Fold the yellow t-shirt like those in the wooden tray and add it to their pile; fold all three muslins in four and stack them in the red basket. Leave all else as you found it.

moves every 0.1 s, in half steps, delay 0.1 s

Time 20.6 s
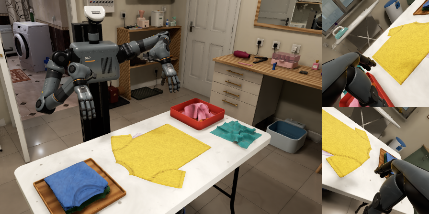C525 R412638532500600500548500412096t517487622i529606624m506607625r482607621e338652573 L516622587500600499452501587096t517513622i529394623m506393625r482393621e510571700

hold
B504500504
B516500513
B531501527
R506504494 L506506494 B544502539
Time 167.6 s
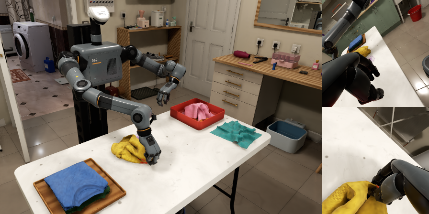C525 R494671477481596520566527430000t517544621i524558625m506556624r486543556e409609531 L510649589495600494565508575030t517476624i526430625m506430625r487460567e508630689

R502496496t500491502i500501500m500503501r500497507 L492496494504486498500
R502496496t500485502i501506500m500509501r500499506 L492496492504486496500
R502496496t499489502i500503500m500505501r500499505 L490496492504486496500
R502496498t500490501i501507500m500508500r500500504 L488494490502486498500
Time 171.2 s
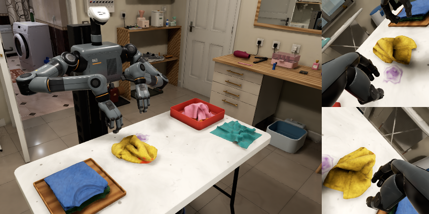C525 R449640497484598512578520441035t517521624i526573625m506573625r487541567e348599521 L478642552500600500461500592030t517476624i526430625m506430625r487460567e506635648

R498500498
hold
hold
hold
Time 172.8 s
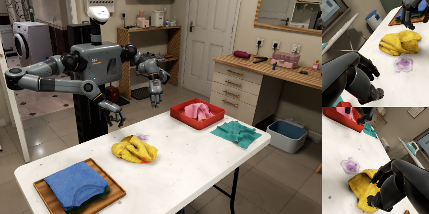C525 R449647517510598485599489492030t517524623i526570624m506570624r487541566e331596529 L496638561500600500474500597030t517476624i526430625m506430625r487460567e510632663

R510518522484470492500t500499500 L526492506500506500500
R514518520482472496500 L526492504500504500500
R516518520482472500500 L526490504
R516518518480472500500 L526490504500504500500
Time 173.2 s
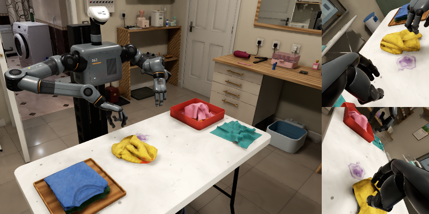C525 R452651521520595477597483516030t517524623i526570625m506570625r487540567e330598530 L502636563500600500479500598030t517476624i526430625m506430625r487460567e511631665

R514518520480472500500 L526490502
R514518520480472500500 L524490502500504500500
R514518518482472500500 L522488502500504500500
R512520516482472500500 L520490502500504500500
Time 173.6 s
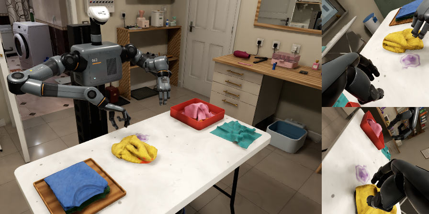C525 R455655525526591467591488539030t517524623i526570625m506570625r487541567e333602529 L507634563500600500481500598030t517476624i526430625m506430625r487460567e512629667

R510520514480472498500 L518492500500504500500
R508520512480472498500i500499499m500499499 L514494500500504500500
R504520508482472500500t500501500 L510494500500504500500
R502520506482474500500m500499500 L506496500
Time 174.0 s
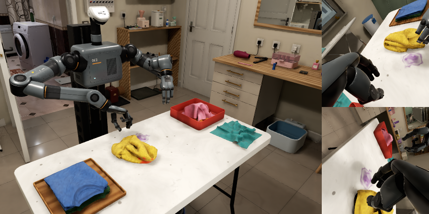C525 R458659528534585461581494558030t517524623i526570625m506570625r487541567e335603527 L511633564500600500484500599030t517476624i526430625m506430625r487460567e513628667

R502522502488482500500
R504522500
R506520496
R508522492
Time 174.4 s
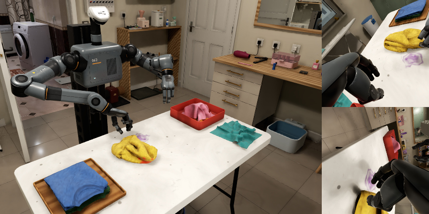C525 R459663528540582458573500569028t517525623i526569624m506569625r487541567e337604527 L512632564500600500485500599030t517476624i526430625m506430625r487460567e513627667

R510522490
R512522488
R512522486
R512520488
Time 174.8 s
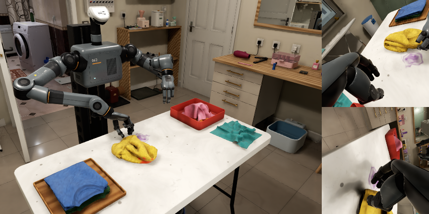C525 R461668526539582458573500569028t517525623i526569624m506569625r487541567e339608526 L512632564500600500485500599030t517476624i526430625m506430625r487460567e513627667

R508512492
hold
hold
hold
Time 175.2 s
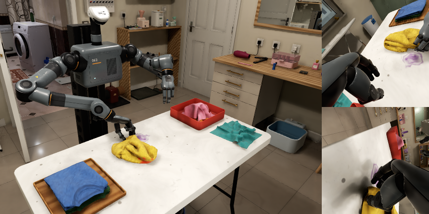C525 R463671525539582458573500569028t517525623i526569624m506569625r487541567e341610526 L512632564500600500485500599030t517476624i526430625m506430625r487460567e513627667

hold
L502500500
R502500500
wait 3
L500500500
Ri500501500
Rt500507499i500498500m500496499r500500498
Rt501515496i499494498m500492497r500500497
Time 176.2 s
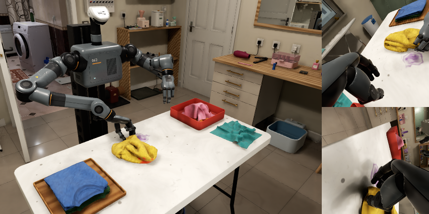C525 R463671525539582458573500569028t517525623i526569624m506569625r487541567e341610526 L512632564500600500485500599030t517476624i526430625m506430625r487460567e513627667

Rt502520494i499490498m500490496
Rt502516495m500492497r500500497
Ri500494500m500495499r500500497 L500500500
Ri500496500m500496500r500500497
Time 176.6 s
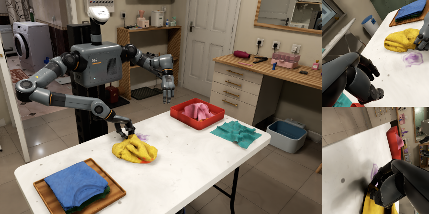C525 R463671525539582458573500569001t518543618i525561622m506559621r487541564e341610526 L512632564500600500485500599030t517476624i526430625m506430625r487460567e513627667

Rt500504500i500496499m500496500r500500497
Rt500505499i500495498m500496499r500500497
Rt500506498i500494498m500496499
Rt500507498i499493499m500495499r500501497
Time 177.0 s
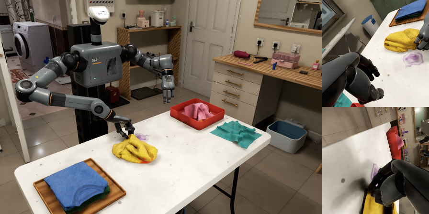C525 R463671525539582458573500569000t518545619i525559623m506556622r487541560e341610526 L512632564500600500485500599030t517476624i526430625m506430625r487460567e513627667

hold
Rm500495498
Rt501510497i499492498m500494498r500501499
Ri499492497m500494498
Rt501510496r500501499
Rt501511496i499491497m500493498
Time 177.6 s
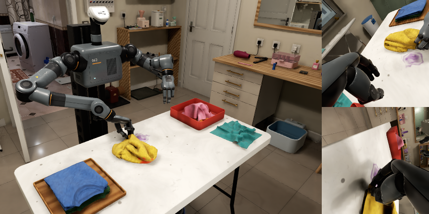C525 R463671525539582458573500569000t518544621i525558624m506554623r486543556e341610526 L512632564500600500485500599030t517476624i526430625m506430625r487460567e513627667

Rm500493497
hold
Rt501512495i499490496m500493496
hold
R498492498504504498500
R496474494512510496500
R496462490516516494500
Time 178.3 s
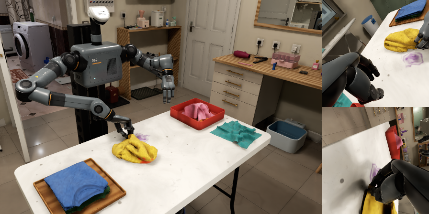C525 R463670524539583460574498567000t518544621i524558624m506554623r486543556e341609526 L512632564500600500485500599030t517476624i526430625m506430625r487460567e513627667

R496460490518518494500
R496462488518516494500m500493497
R496462486518516494500
R496462484518518494500
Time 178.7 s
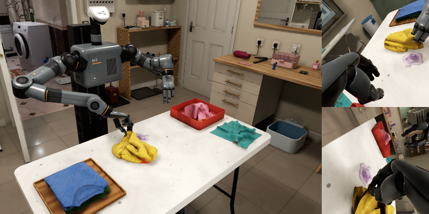C525 R462661522538586466581486556000t518544621i524558624m506553623r486543556e338605527 L512632564500600500485500599030t517476624i526430625m506430625r487460567e513627667

R496462484518518494500
R496462484520516494500
R496464482522518494500
R498466480522520494500
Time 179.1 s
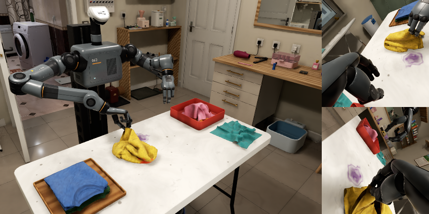C525 R461653519538589474587475542000t518544621i524558624m506553623r486543556e335601527 L512632564500600500485500599030t517476624i526430625m506430625r487460567e513627667

R496466478522520494500
R496466476524520494500
R498466474524520496500
R498466474524520496500
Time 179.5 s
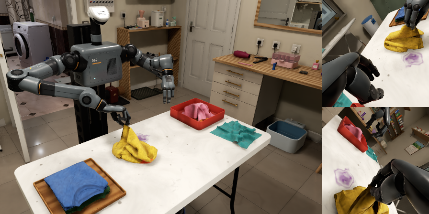C525 R460646514539591484591465523000t518544621i524558624m506553623r486543556e333598528 L512632564500600500485500599030t517476624i526430625m506430625r487460567e513627667

R498468472522520494500
R498468470522520494500
R499468468524520496500
R499468466524520496500
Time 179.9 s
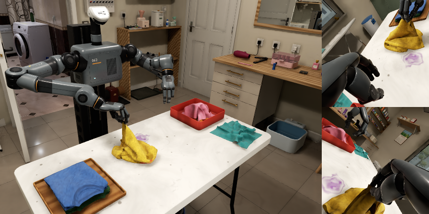C525 R460639508540591494591460503000t518544621i524558624m506553623r486543556e332595528 L512632564500600500485500599030t517476624i526430625m506430625r487460567e513627667

R501470466522520494500
R501470464522520494500
R501470464522520496500
R501470460522520496500
